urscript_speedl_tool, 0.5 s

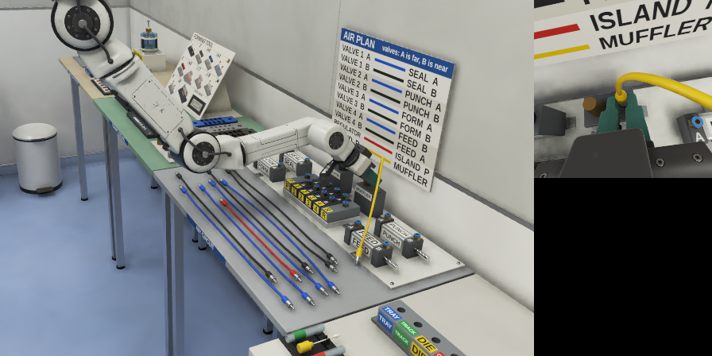R 328 647 1420, 66 66 35, 48 -1 -88, 12. Base. Camera 1615, 2 42 91, 100 -5 0

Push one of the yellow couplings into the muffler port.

speedl(in_tool([0.017, 0.001, -0.011, 0.00, 0.05, 0.00]), a=5)
rq_move(255)
set_base([0.000, 0.000, 0.000])
